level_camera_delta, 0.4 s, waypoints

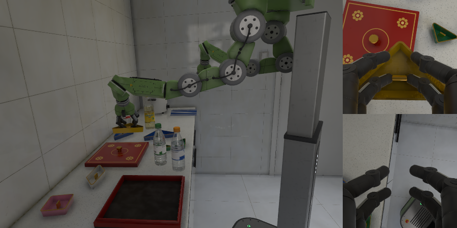R 209 190 1491, -2 91 42, 100 0 3, 27, tips 18 -22 146, 18 22 146, -18 22 146, -18 -22 146. L -238 325 1061, -2 87 50, 100 0 3, 27, tips 18 22 146, 18 -22 147, -18 -17 146, -18 17 146. Base. Camera 538, -1 26 97, 100 6 0

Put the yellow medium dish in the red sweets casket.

R500500500500500500500t500500500i500500500m500500500r500500500 L545489416500527500501t500500500i500499500m500517493r500483493 B500500500
